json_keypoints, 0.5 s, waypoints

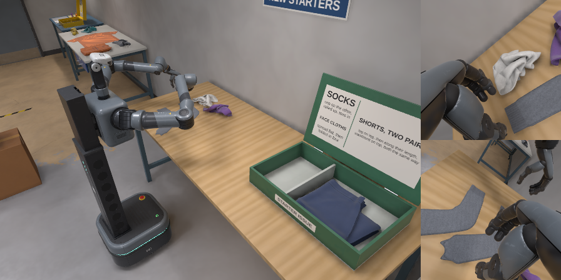R 540 -38 196, -1 0 -100, 22 98 0, 46, tips 17 16 123, 26 78 124, 6 79 124, -15 79 121. L 669 260 190, 0 1 -100, -100 8 0, 48, tips 17 -14 124, 26 -79 124, 6 -78 125, -15 -79 121. Base. Camera -363 -1563 1076, 48 67 -56, 79 -61 -6
{"right": {"points": [541.2, -38.0, 315.7, 532.9, -69.8, 195.7, 547.1, -5.4, 195.7], "thumb": [16.9, 16.3, 123.1], "index": [26.4, 78.3, 124.5], "middle": [5.6, 79.2, 124.2], "ring": [-15.5, 79.2, 120.7]}, "left": {"points": [669.1, 259.4, 310.3, 635.2, 262.9, 190.4, 702.7, 257.5, 190.2], "thumb": [16.8, -14.4, 123.6], "index": [26.5, -78.9, 124.5], "middle": [5.6, -78.4, 124.9], "ring": [-15.4, -78.8, 120.9]}, "base": [0.0, 0.0, 0.000]}

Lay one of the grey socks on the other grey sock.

{"right": {"points": [534.6, 9.5, 200.6, 545.9, -20.9, 80.3, 521.0, 40.7, 80.8], "thumb": [16.5, 15.2, 123.0], "index": [26.5, 78.1, 124.5], "middle": [5.6, 79.5, 124.2], "ring": [-15.6, 79.8, 120.6]}, "left": {"points": [711.7, 276.8, 203.9, 678.2, 281.8, 83.9, 745.1, 273.8, 83.9], "thumb": [16.7, -14.2, 123.6], "index": [26.6, -79.4, 124.4], "middle": [5.6, -78.2, 124.9], "ring": [-15.6, -79.3, 120.8]}}
